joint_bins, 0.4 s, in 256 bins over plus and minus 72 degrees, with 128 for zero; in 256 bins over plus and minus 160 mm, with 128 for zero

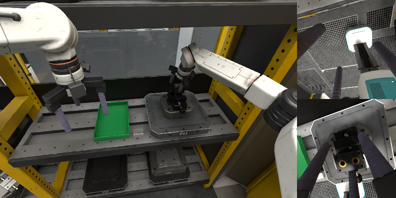R joints 95 41 91 72 53 88 157, 827 -277 238, 42 0 -91, 45 -87 21, 71. L joints 151 37 52 110 -15 -99 84, 491 152 379, 0 0 -100, 0 -100 0, 116. Torso joints 792. Camera 140 -3 703, 77 -11 -63, -14 -99 1

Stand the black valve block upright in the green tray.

129 126 128 129 127 129 130 135 128 128 128 128 128 128 128 255 128
